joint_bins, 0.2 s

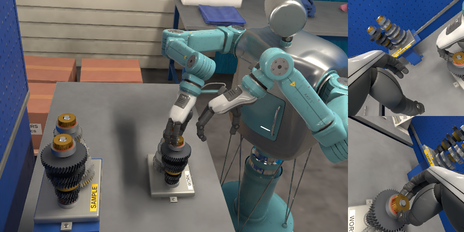R joints 107 8 -81 81 64 -78 55, 594 49 207, 0 0 -100, 95 32 0, 29, tips 7 25 123, 22 68 125, 5 69 125. L joints 103 35 -50 89 70 -98 25, 594 196 328, 0 0 -100, -94 34 0, 70, tips 15 -4 124, 21 -89 125, 4 -89 125. Torso joints 219. Base. Camera 1176 693 879, -54 -62 -57, -79 60 10

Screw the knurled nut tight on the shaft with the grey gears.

130 121 125 124 122 113 154 36 131 129 128 128 128 128 128 128 128 128 128 128 128 128 128 128 185 128 128 128 128 128 128 128 128 128 128 128 128 128
